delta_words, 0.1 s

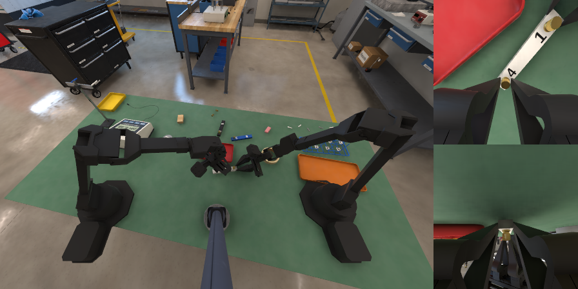R 101 641 312, -82 57 -12, 15 1 -99, 19. L -4 623 295, -1 100 0, 67 1 -74, 14. Head 0 55. Camera 1508, 0 82 57, 100 0 0

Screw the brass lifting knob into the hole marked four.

R right 0 tipaway 0 close 10 L right 1 away 1 cw 12 open 12
